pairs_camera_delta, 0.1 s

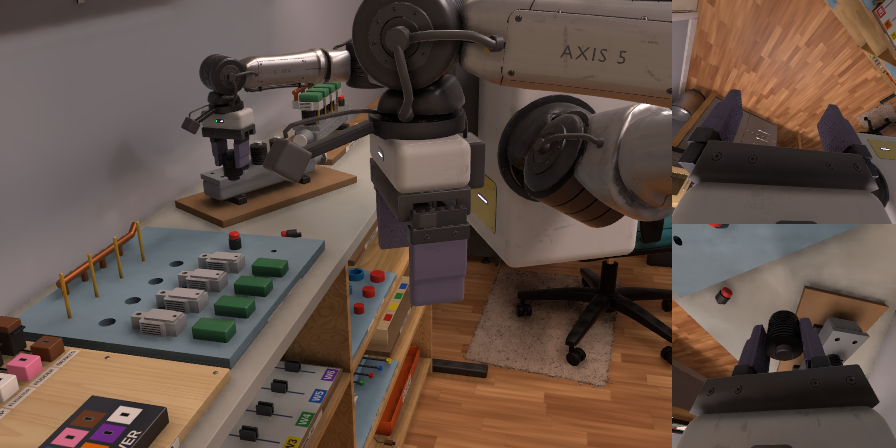R -213 -133 1487, 5 93 37, -90 -12 41, 39. L 64 26 568, 5 93 37, -16 -36 92, 94. Base. Camera 1476, -5 -93 -37

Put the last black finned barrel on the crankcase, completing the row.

R: position x=+19 y=-28 z=+42 rotation rx=+0.1 ry=+0.1 rz=+0.0 grip=-9 | L: rotation rx=-0.1 ry=+0.0 rz=+0.0 | base forward=+0 left=+0 turn_left=+0.0
